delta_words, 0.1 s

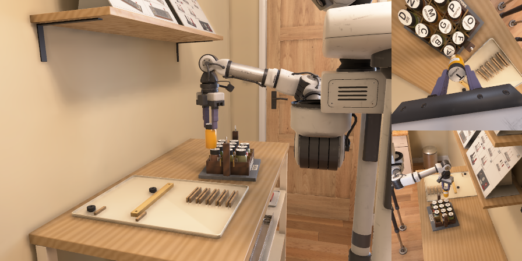R 48 215 1207, 0 100 -1, 58 -1 -82, 38. Base. Camera 422, -1 19 98, 100 4 0

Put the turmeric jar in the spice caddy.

R right 37 up 1 away 42 cw 1 close 37 B500500500
